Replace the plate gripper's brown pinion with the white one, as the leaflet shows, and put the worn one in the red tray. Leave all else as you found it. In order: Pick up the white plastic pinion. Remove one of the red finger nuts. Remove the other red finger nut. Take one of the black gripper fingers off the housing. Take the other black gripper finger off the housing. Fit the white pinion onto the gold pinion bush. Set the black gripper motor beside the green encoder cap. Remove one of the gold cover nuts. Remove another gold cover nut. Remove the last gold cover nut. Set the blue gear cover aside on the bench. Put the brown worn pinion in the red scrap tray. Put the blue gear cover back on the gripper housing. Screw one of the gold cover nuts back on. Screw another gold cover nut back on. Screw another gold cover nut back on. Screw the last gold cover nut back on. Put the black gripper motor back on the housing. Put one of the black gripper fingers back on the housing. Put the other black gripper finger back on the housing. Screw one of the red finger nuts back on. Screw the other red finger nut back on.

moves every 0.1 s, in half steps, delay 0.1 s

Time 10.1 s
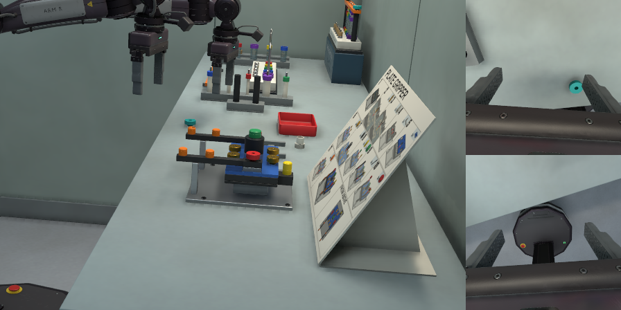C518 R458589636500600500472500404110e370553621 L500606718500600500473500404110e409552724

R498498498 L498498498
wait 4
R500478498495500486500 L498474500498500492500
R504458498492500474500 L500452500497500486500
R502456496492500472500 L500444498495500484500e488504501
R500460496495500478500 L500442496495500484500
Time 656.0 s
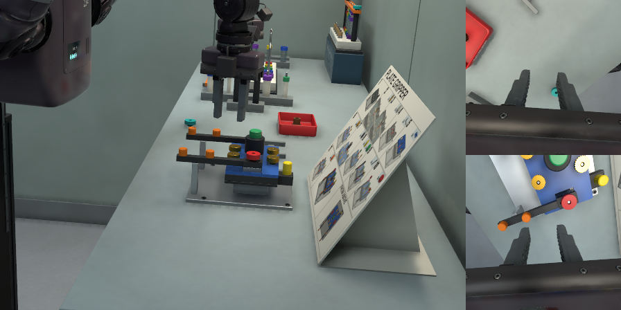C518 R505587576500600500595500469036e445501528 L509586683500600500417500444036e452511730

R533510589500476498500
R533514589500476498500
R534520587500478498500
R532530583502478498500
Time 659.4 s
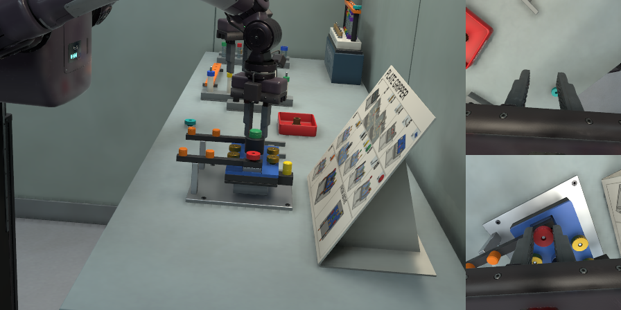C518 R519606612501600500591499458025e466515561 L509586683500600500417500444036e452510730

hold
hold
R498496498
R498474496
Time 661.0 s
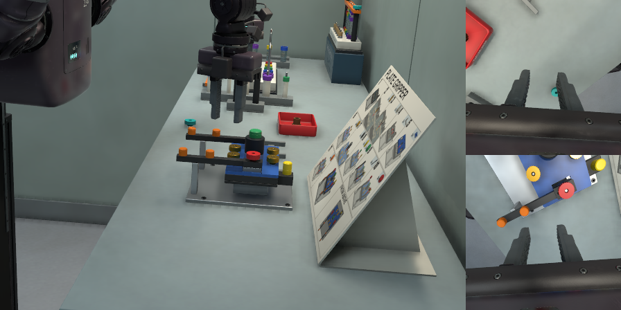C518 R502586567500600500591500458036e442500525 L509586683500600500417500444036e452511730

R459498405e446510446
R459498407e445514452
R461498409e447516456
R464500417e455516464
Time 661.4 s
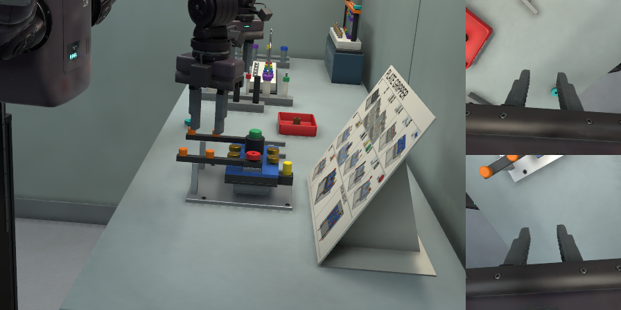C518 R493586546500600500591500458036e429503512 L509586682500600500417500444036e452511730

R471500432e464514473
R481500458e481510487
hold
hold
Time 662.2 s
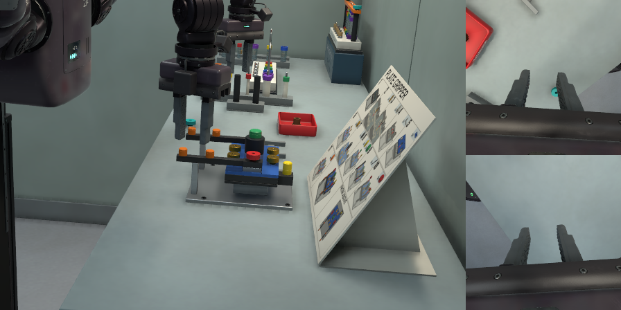C518 R488586534500600500591500458036e420506505 L509586682500600500417500444036e452510730

hold
hold
hold
hold
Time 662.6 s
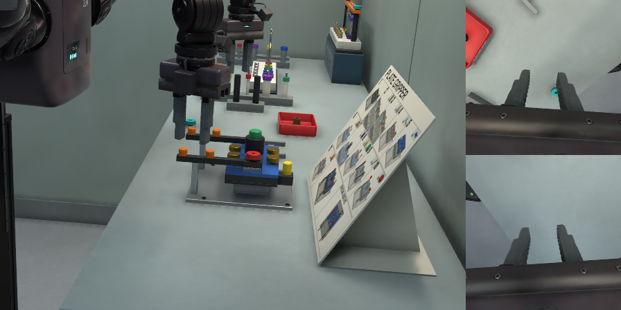C518 R488586534500600500591500458036e420506505 L509586682500600500417500444036e452511730

hold
hold
hold
hold
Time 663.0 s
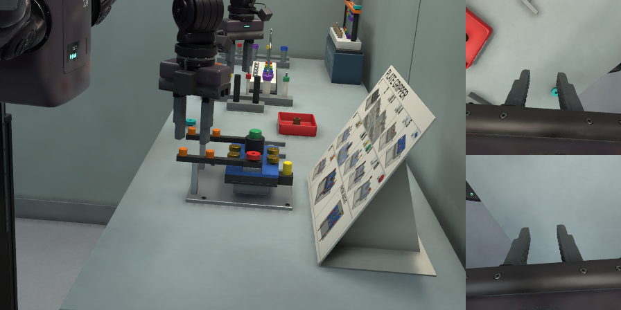C518 R488586534500600500591500458036e420506505 L509586682500600500417500444036e452511730

done
